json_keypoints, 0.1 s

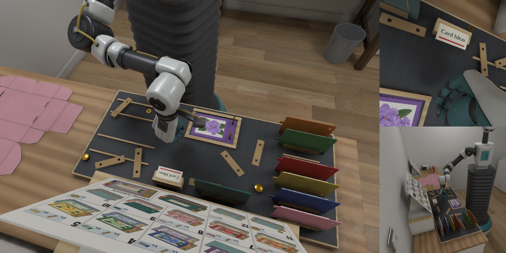R 348 -444 80, -6 64 -77, -5 -77 -64, 0, tips 15 42 122, 23 55 124, 6 54 124, -10 40 65, -21 39 58. Base. Camera 621 -739 725, -34 41 -85, 80 60 -3
{"arm": {"points": [355.1, -521.3, 172.1, 348.3, -436.7, 86.7, 347.3, -452.1, 73.9], "thumb": [15.5, 42.2, 122.1], "index": [23.4, 55.0, 124.3], "middle": [5.8, 54.3, 123.9], "ring": [-9.7, 39.8, 64.6], "little": [-21.3, 39.0, 58.3]}, "base": [0.0, 0.0, 0.000]}

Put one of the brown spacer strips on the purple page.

{"arm": {"points": [371.7, -518.5, 178.8, 353.9, -443.4, 86.2, 355.9, -463.1, 72.9], "thumb": [15.0, 37.3, 124.0], "index": [24.0, 56.6, 124.9], "middle": [6.2, 56.6, 125.1], "ring": [-9.8, 40.0, 66.3], "little": [-21.3, 39.1, 59.8]}}
